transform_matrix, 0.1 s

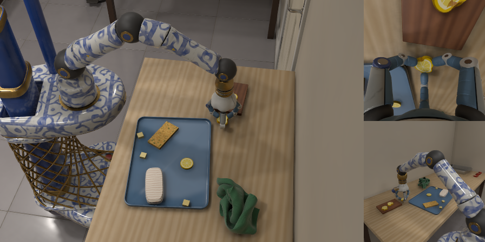R 604 -162 12, 1 0 -100, 80 -60 1, 34, tips 0 -24 133, 22 13 133, -22 13 133. Base. Camera 466 -1212 1274, -1 64 -77, 100 -3 -3
matrix: 0.599 0.801 0.008 0.604 0.801 -0.599 -0.001 -0.162 0.004 0.007 -1.000 0.012; gripper: 0.034; thumb: 0.000 -0.024 0.133; index: 0.022 0.013 0.133; middle: -0.022 0.013 0.133
base: 0.000 0.000 0.000

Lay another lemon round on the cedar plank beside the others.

matrix: 0.571 0.821 0.028 0.607 0.821 -0.571 -0.002 -0.156 0.014 0.024 -1.000 0.029; gripper: 0.031; thumb: 0.000 -0.023 0.132; index: 0.021 0.012 0.132; middle: -0.021 0.012 0.132
